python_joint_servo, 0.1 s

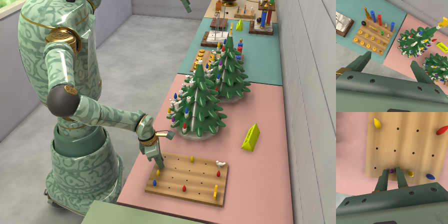R joints 91 82 -120 109 73 -46 51, 421 -442 34, 31 2 -95, 4 -100 -1, 23. L joints 133 50 -108 95 118 -87 67, 599 278 404, 50 -4 -87, -6 -100 1, 110. Torso joints 288. Base. Camera 399 -1304 901, 5 81 -59, 100 -6 -1
right.servo_j([1.593, 1.429, -2.088, 1.905, 1.277, -0.809, 0.899])
right.gripper.move(0.023)
left.servo_j([2.321, 0.869, -1.886, 1.665, 2.058, -1.516, 1.172])
left.gripper.move(0.110)
torso.move(0.288)
base.move(0.000, 0.000, 0.000)

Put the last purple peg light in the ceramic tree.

right.servo_j([1.624, 1.425, -2.125, 1.902, 1.274, -0.801, 0.902])
left.servo_j([2.322, 0.870, -1.886, 1.666, 2.058, -1.517, 1.173])
